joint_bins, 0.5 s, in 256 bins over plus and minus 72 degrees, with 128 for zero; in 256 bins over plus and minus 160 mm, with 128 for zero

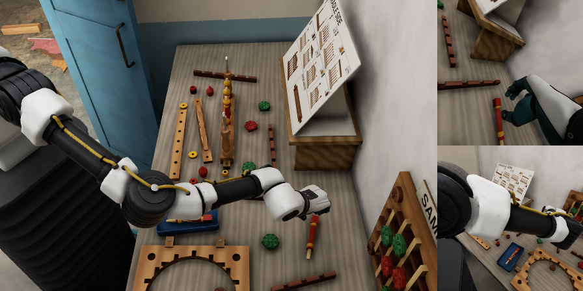R joints -8 65 63 84 -28 -21, 364 -710 96, 13 -7 -99, 96 -24 14, 30, tips 14 24 125, 24 69 126, 7 69 126, -10 40 66, -22 39 60. Torso joints 448. Base. Camera -237 -895 1024, 53 43 -73, 58 -81 -6

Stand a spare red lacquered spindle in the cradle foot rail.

127 123 129 83 127 196 80 128 128 128 128 128 128 128 128 128 128 128 128 128 128 128 128 128 128 128
